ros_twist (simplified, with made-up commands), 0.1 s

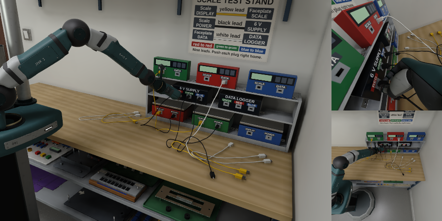R 434 680 186, -17 89 -43, 92 -2 -39, 3, tips 16 34 124, 16 58 125, 7 45 63. Base. Camera 898 -455 584, -39 84 -37, 90 44 5

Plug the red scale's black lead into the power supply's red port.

twist: {linear: {x: -0.003, y: 0.016, z: 0.000}, angular: {x: 0.00, y: 0.00, z: 0.00}}
gripper: {position: 0.000}
thumb: {thumb_x: 0.000, thumb_y: 0.000, thumb_z: 0.000}
index: {index_x: 0.000, index_y: 0.000, index_z: 0.000}
middle: {middle_x: 0.000, middle_y: 0.000, middle_z: 0.000}
cmd_vel: {linear: {x: 0.000, y: 0.000}, angular: {z: 0.00}}
